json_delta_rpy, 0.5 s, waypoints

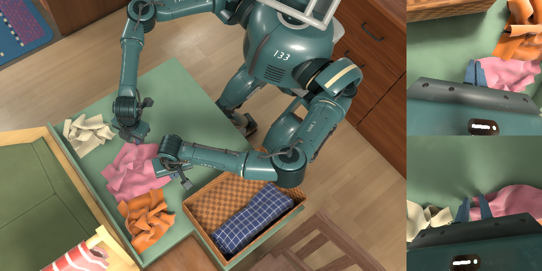R 551 -98 17, 1 0 -100, -44 90 0, 22. L 526 93 54, -1 0 -100, 94 -34 -1, 2. Base. Camera 734 437 1212, -28 -31 -91, -79 61 4

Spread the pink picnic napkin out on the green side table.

{"right": {"position": {"x": -7.1, "y": 14.2, "z": -0.3}, "rotation": {"roll": 0.0, "pitch": 0.0, "yaw": 0.5}}, "left": {"grip": 0.00}}
